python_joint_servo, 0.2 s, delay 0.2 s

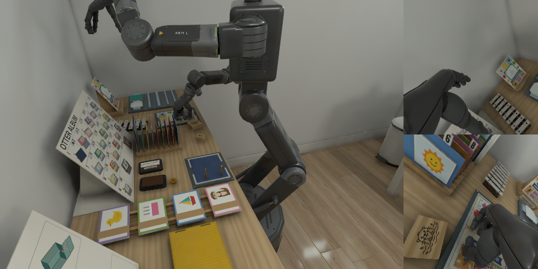R joints 2 27 -44 122 5 -77 31, 304 -89 812, -9 -5 -99, 93 35 -10, 6, tips 17 32 106, 18 62 108, 7 43 74, -10 40 66, -21 38 58. L joints 89 4 -48 75 43 -105 47, 562 -5 1267, 1 -5 -100, -100 6 -2, 96, tips 15 12 123, 21 -106 124, 4 -106 125, -13 -107 122, -28 -104 102. Torso joints 384. Base. Camera 56 984 1419, 12 -83 -54, -99 -12 -5
right.servo_j([0.043, 0.471, -0.767, 2.121, 0.084, -1.336, 0.543])
right.gripper.move(0.006)
right.move_thumb(0.017, 0.032, 0.106)
right.move_index(0.018, 0.062, 0.108)
right.move_middle(0.007, 0.043, 0.074)
right.move_ring(-0.010, 0.040, 0.066)
right.move_little(-0.021, 0.038, 0.058)
left.servo_j([1.545, 0.073, -0.835, 1.316, 0.742, -1.828, 0.824])
left.gripper.move(0.096)
left.move_thumb(0.015, 0.012, 0.123)
left.move_index(0.021, -0.106, 0.124)
left.move_middle(0.004, -0.106, 0.125)
left.move_ring(-0.013, -0.107, 0.122)
left.move_little(-0.028, -0.104, 0.102)
torso.move(0.384)
base.move(0.000, 0.000, 0.000)

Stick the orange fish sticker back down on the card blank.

right.servo_j([0.034, 0.473, -0.764, 2.091, 0.098, -1.301, 0.541])
right.move_ring(-0.010, 0.040, 0.065)
right.move_little(-0.021, 0.039, 0.059)
